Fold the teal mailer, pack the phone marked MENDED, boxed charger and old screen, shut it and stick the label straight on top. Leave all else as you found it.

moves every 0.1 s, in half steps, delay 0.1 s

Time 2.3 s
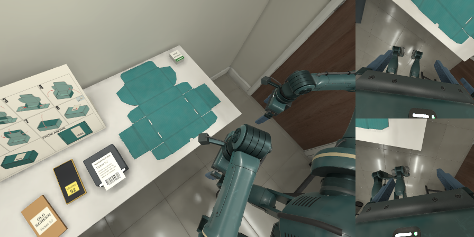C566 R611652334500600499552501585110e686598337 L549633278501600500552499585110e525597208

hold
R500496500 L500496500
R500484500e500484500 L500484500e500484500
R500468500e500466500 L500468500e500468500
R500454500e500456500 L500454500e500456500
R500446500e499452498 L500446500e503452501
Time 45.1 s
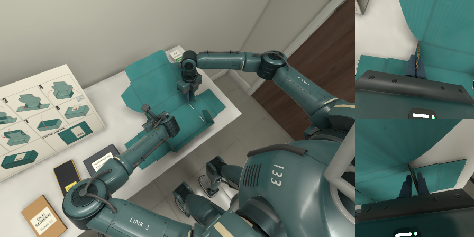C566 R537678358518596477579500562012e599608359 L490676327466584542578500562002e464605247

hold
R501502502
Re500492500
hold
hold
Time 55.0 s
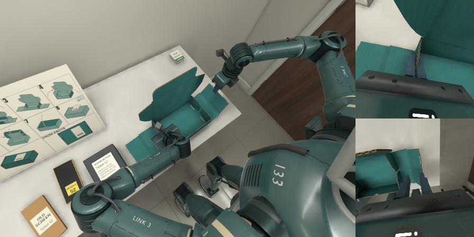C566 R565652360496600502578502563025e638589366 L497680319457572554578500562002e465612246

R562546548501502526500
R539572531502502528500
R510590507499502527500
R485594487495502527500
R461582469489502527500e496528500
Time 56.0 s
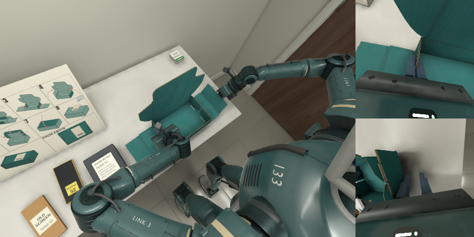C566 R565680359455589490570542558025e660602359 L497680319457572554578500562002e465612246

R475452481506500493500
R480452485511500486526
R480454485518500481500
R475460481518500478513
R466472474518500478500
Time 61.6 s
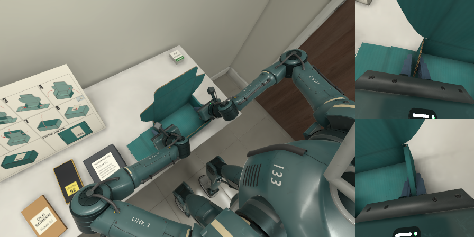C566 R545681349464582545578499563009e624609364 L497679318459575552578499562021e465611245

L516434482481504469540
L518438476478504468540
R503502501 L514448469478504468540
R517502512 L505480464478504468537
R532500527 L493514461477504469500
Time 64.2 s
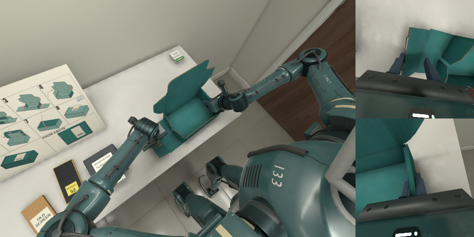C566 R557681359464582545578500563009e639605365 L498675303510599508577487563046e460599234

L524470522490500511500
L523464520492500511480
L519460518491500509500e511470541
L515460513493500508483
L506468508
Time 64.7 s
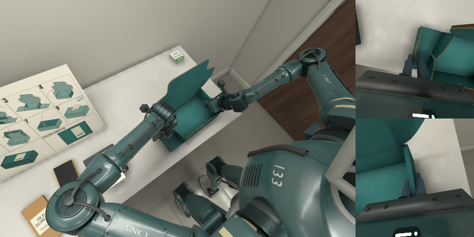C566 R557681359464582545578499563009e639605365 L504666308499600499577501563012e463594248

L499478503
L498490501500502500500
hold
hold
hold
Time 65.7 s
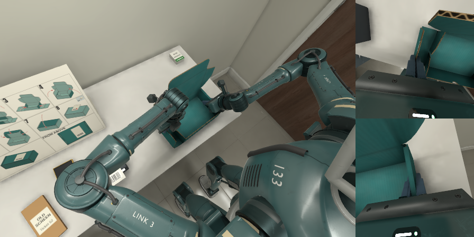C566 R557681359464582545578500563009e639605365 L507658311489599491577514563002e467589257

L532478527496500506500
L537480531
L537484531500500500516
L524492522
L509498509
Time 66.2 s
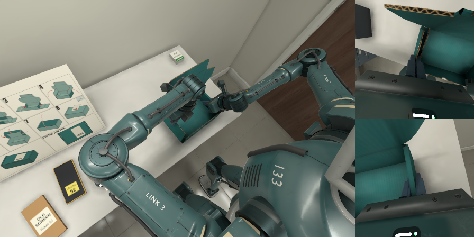C566 R557681359464582545578500563009e639605365 L515653317483598486576521562003e475587269

hold
L494500496501500497500
L467496476508500489500
L437492450517500479507e431498391
L419494434522500476500e422502351
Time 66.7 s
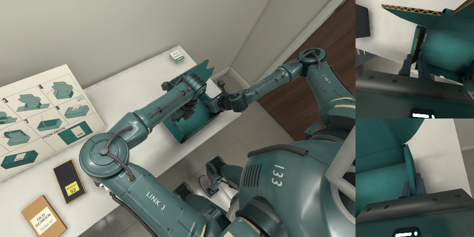C566 R557681359464582545578500563009e638605365 L514652316486598489576518562018e472587266

L416498433524500480500e440508343
L418506432524500489500e459510345
L420518433523498493500
L436542448525498497500
L462576465525498497500
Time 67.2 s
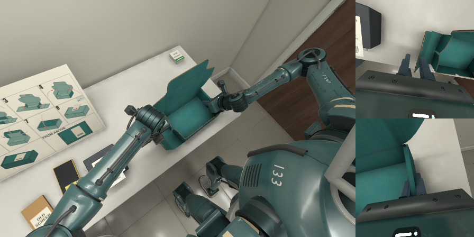C566 R557681359464582545578500563009e638605365 L493653299501599511577492563025e458589226

L491592491526498494500
L514594511526498490500
L536582530523498483500
L547564540522500476500
L548536542517500479500e501524526
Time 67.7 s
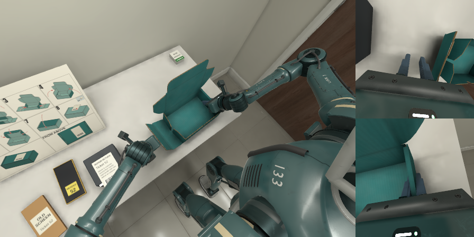C566 R557681359464582545578499563009e638605365 L492674297509594534574472561025e459599212

L541512536511500486500
L534482530506500493500
L529464524502500499515
L523452520494500507500
L517452517487500515525
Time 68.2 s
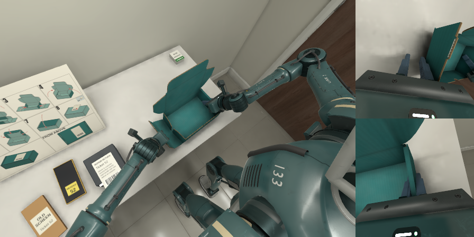C566 R557681359464582545578499563009e638605365 L502675305519589542571458557030e459603218

L517456518484500518500
L525462521483500521512
L536474530482500522500e512478602
L545486539482500522500e524482617
L552500544485500516500e535496612
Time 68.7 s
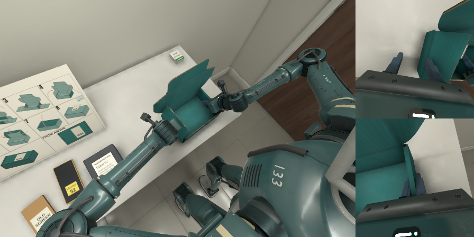C566 R557681359464582545578500563009e639605365 L509665310503595530576479561060e460598237

L555512547493500510497e537506593
L537524538499498512500
L515532524504498518489
L500538515507498523500
L495542513509500524492
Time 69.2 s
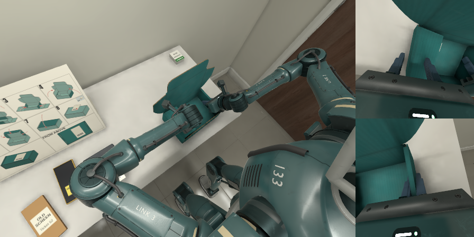C566 R557681359464582545578499563009e638605365 L519667320488596524577494563048e468598259

L493542510513500523500
L489540505516500519489
L486536502518500516500
L482534500520500515490e506522499
L480530496518500514500
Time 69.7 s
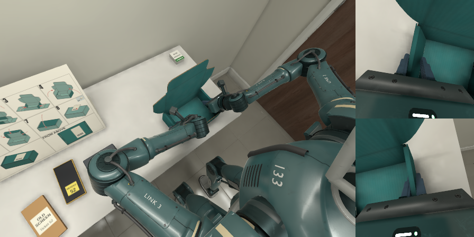C566 R557681359464582545578499563009e638605365 L517676322471588536578500563030e473605264

L478530495510500513490
L477534493503498507500
L477536493495496504490
L474536492488496508490
L474536492484496512490
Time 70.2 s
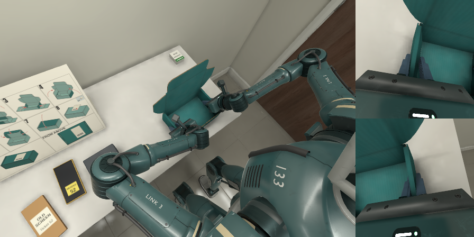C566 R557681359464582545578500563009e638605365 L517677322466581548579497562023e472607263

hold
hold
hold
hold
hold
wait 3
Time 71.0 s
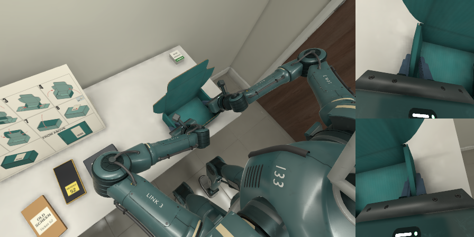C566 R557681359464582545578500563009e638605365 L517677322464581547578499562022e473607264

L481518491488498508500
L485504492
L487498491490498507500
L489494492492498506490
L493496494494500505491
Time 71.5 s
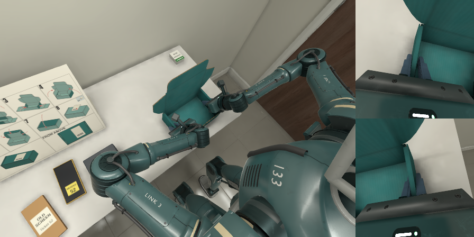C566 R556681358464582545577500563009e638605365 L516676321464582545578500563016e473606263

L494500496494500505492
L497502499495500504495
L497502499497500504495
hold
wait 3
L498502501498500501510
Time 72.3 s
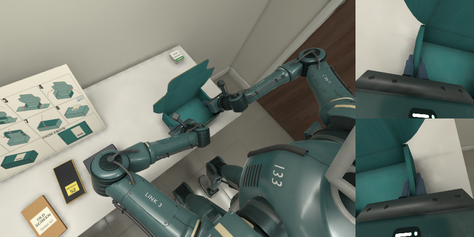C566 R556681358463582545577500563009e638605365 L515676321462582543578503563009e473606264

hold
hold
L500500500
L499508503500500500500e501500502
L496524506503500496500e498506496
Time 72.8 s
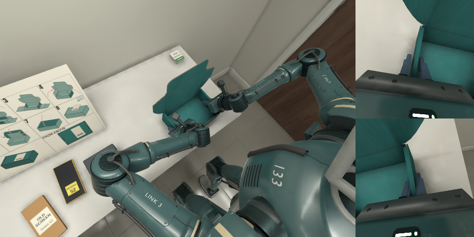C566 R556681358464582545577500563009e638605365 L515676320462582543578503563019e473606264

L495530509505500496497e499512494
L495524504
L498514501498500501484
L497510499494500505500
L497510499493500508500
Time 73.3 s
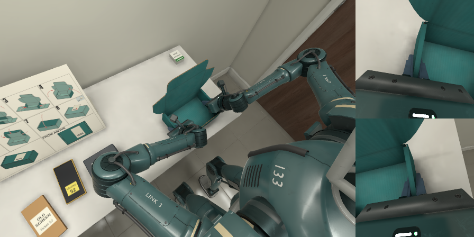C566 R556681358464582545577500563009e638605365 L514680321463582544578501563009e473607263

hold
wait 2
L494512496493500508500
L490514493490500511500
L488518493489500514500
L487520491487498515510
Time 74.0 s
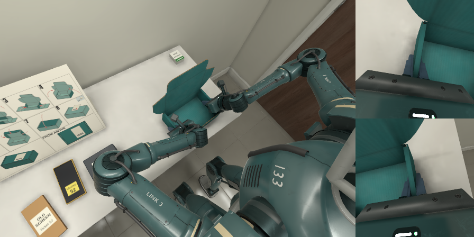C566 R556681358464582545577500563009e638605365 L514680321462582543578503562009e473607264

L487520491487498515504
hold
L491522495495500509497
L490526493497498508503
L492528493
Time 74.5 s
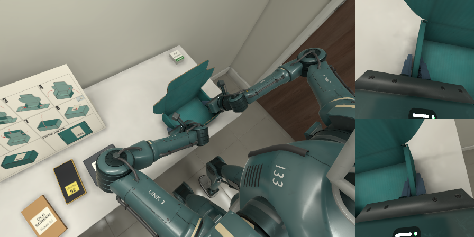C566 R556681358463582545577500563009e638605365 L514681321459582539578510562018e475607266

L493530494499496507503
L493530494
hold
L496530497503500505500
hold
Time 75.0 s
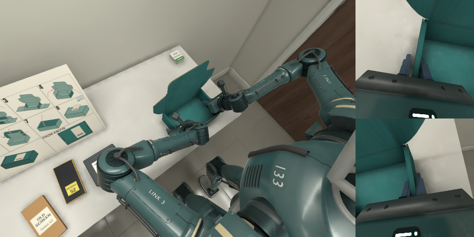C566 R556681358464582545577500563009e638605365 L514681320458583537578511562021e475608266

L498530501503500507503
L498530501
L498530501
L498528501
L497516504505498506500
L498506505507498506500e506502508
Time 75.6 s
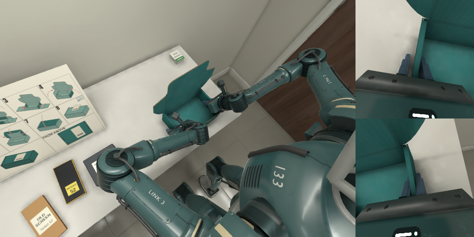C566 R556681358464582545577500563009e638605365 L514682320459584537578511562024e475608266

L496504506
hold
hold
hold
R503518501500500500521 L501474502508498494506
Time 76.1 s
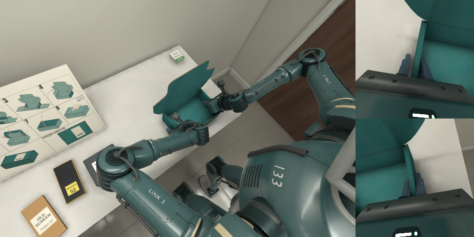C566 R556681358464582545577500563009e638605365 L514681321458582539578510562024e475607267

R502512499 L503438501513498485500
R505486496 L506408495505498482500e468450469
R508452489 L506402484490500483540e473432475
R509424487496500497500 L479414470483502488540
R511418482489502492500 L445434457485502492540
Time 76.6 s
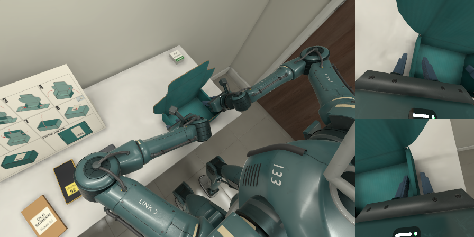C566 R558675357464582544577500563030e640603365 L515662319469587538578500563043e469598261

R509428482488500488500e507448506 L420454451488502493540
R509444487489500490500 L412470448489502492537
R506468493 L407484448490502493500
R503490496 L405494447490502493500
Re500502500 L402500446491502495500e491490391
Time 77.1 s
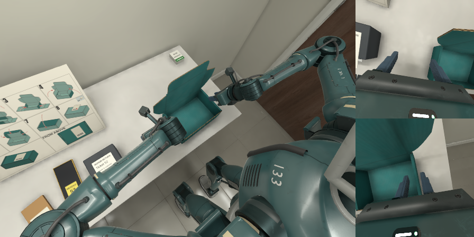C566 R560660354470588537578500563030e642593366 L493652305476593529579501561088e459588235

L400502447491502495500
L403500448491502495500
L403502448490502493500
L402502446490502493500
R500500500 L402502446491502495500
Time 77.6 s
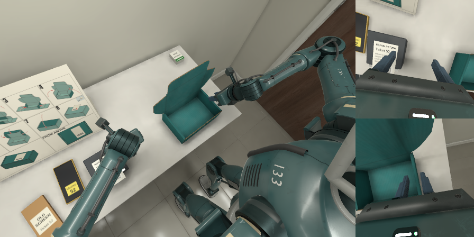C566 R560660354470588537578500563030e642593366 L467652291483596522580501559094e459587208

L404500445489504496500
L402500446489504494500
L403500448490502493500
L402502446491502495500
L404502445491502495500e505496491
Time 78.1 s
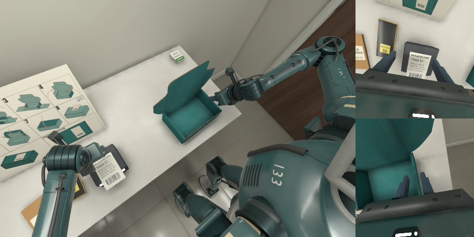C566 R560660354470588537578500563030e642593366 L441652277489598514582501557094e462588196

L404506445491502495500e502494504
L409522452489504494500
L421544458488504493500
L446572470488502493500
L472588482490502493500
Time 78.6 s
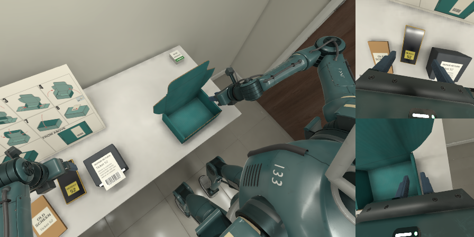C566 R560660354470588537578500563030e642593366 L418659264496600505583500555094e462589198

L490586493491502495500
L497570499495502498500
L501540502497502499500
L500514500
hold
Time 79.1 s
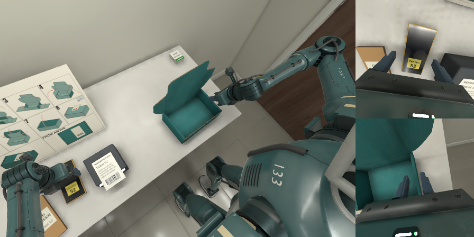C566 R560660354470588537578500563030e642593366 L416676263500600500584500554094e460594207

hold
hold
L503520505e501514502
L503540507500500500497
L504544505
L501534502500500500497
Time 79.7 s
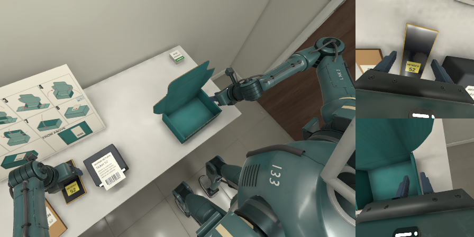C566 R560660354470588537578500563030e642594366 L417681264500600500584500554091e459597208

L500520500
L500508500500500500497
hold
L500500500500500500497
hold
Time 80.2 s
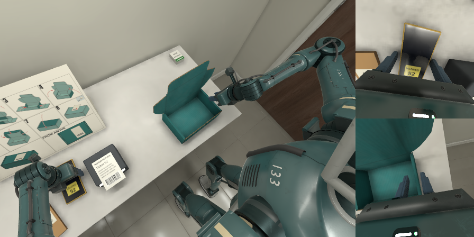C566 R560660354470588537578500563030e642594366 L417684264500600500584500554082e459598210

L500500500500500500497
hold
L500500500500500500497
hold
L500500500500500500497
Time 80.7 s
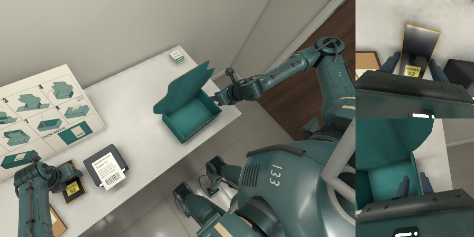C566 R560660354470588537578500563030e642594366 L417684264500600500585500553076e459598210

hold
L500500500500500500497
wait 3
R524492491492500493500 L501464502
R551484481483502488500 L504428503
R570476474479504483500 L514400507501506502500
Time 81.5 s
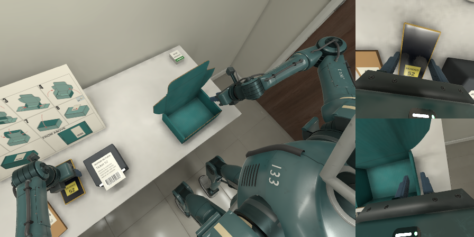C566 R563659353473590534578500563030e644593365 L417680264500600500584500553074e459598209

R577476471476504482500 L528392513500514500500
R579474470475502481500e536492488 L536392521500520500500e503466479
R579474470475502481500e562480476 L541394523500524500500e502476490
R578476473476502482500 L544396524500526500500e505472491
R572478475476502482500 L548400522500526500500
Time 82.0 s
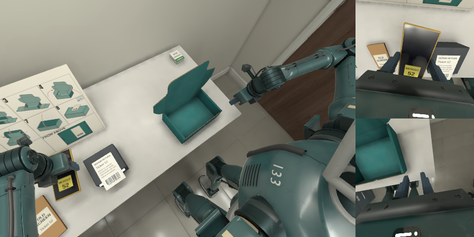C566 R583652345489598514579500561030e659588361 L425652269500600500592500540074e460590202

R562478478480502485500 L558404524500526500500
R551484481483502488500 L568414523499526498500
R528490489489502492500 L582428524499528498500
L594444522499528498500
R500500500 L604466520500528500500
